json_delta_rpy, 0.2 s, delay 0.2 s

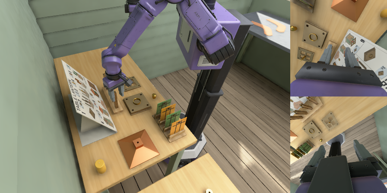R 395 -155 390, 0 0 -100, 0 -100 0, 94. L 499 239 215, -1 1 -100, 80 60 0, 42. Base. Camera 428 821 806, -8 -69 -72, -100 9 2

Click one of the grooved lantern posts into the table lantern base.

{"left": {"position": {"x": 6.7, "y": -27.9, "z": -9.1}, "rotation": {"roll": -0.1, "pitch": -0.1, "yaw": -4.8}}}
